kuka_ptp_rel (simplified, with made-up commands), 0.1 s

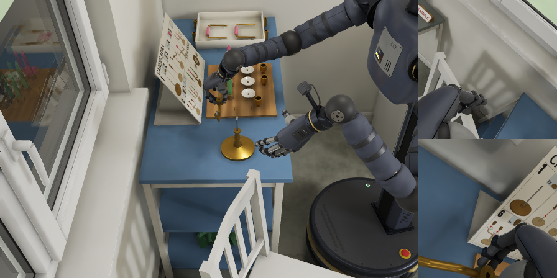R joints 52 18 -42 78 16 -104 56, 630 -197 165, -23 -4 -97, 84 -52 -18, 19, tips 14 29 124, 24 62 125, 6 64 125, -10 42 56, -22 42 51. L joints 44 47 -14 118 63 -89 102, 552 218 394, 25 -80 -55, -75 -52 42, 96, tips 15 12 123, 21 -106 124, 4 -106 125, -13 -107 122, -28 -104 102. Torso joints 769. Base. Camera 843 1122 1332, -9 -69 -72, -98 18 -6

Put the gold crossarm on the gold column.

R: PTP_REL {A1 0.26, A2 -1.91, A3 -0.52, A4 1.38, A5 -0.66, A6 -2.59, A7 1.46}
R: GRIP(3.8)
